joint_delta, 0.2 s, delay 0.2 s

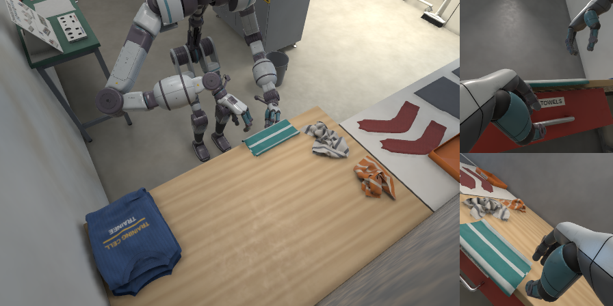R joints 64 52 -69 136 11 -70 64, 569 -73 919, 27 8 -96, 91 30 28, 44, tips 21 26 153, 30 90 155, 6 91 155. L joints 0 25 -13 100 -13 26 53, 526 143 711, 62 -63 -47, -61 -2 -79, 30, tips 21 -33 153, 30 -84 155, 6 -83 154. Torso joints 490. Base. Camera 1301 -560 1971, -49 28 -83, 50 87 0

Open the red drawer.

R500500500500500500500501t500500500i500500500m500500500 L521484486479495497492500t500500500i500500500m500499501 B500500500
